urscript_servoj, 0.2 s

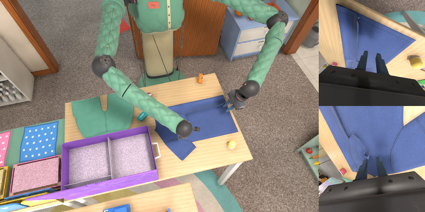R joints 87 17 -112 68 -64 85 -45, 842 -34 852, -43 -1 -90, 90 1 -43, 24. L joints 67 54 -79 97 96 -71 -43, 779 275 884, -6 -40 -91, 98 14 -13, 24. Torso joints 726. Base. Camera 1386 -186 2048, -52 5 -85, 18 98 -5
servoj([1.5252, 0.2972, -1.9634, 1.1892, -1.1256, 1.4777, -0.7861]) # right
rq_move(199) # right
servoj([1.1692, 0.9502, -1.3812, 1.6950, 1.6828, -1.2375, -0.7510]) # left
rq_move(199) # left
set_torso([0.726])
set_base([0.000, 0.000, 0.0000])

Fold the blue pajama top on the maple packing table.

servoj([1.5239, 0.2969, -1.9638, 1.1888, -1.1263, 1.4763, -0.7864]) # right
servoj([1.2293, 0.9220, -1.4381, 1.6673, 1.6520, -1.2671, -0.7613]) # left
set_torso([0.727])
